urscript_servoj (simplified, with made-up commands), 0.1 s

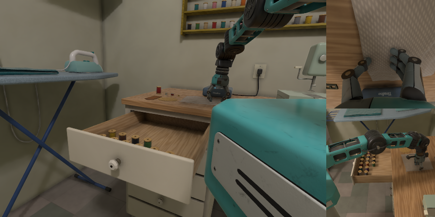R joints 14 80 33 -4 61 -70, 707 -160 796, 11 1 -99, 50 86 6, 39, tips 0 -28 121, 19 26 123, 0 26 123, -19 26 123. Camera -28 276 936, 95 -21 -24, -21 -98 4
servoj([0.2476, 1.3998, 0.5709, -0.0733, 1.0621, -1.2211])
rq_move(161)
set_thumb([0.000, -0.028, 0.121])
set_index([0.019, 0.026, 0.123])
set_middle([0.000, 0.026, 0.123])
set_ring([-0.019, 0.026, 0.123])

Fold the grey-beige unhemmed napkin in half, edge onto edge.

servoj([0.2497, 1.4093, 0.5622, -0.0807, 1.0626, -1.2178])
rq_move(157)
set_index([0.019, 0.027, 0.123])
set_middle([0.000, 0.027, 0.123])
set_ring([-0.019, 0.027, 0.123])
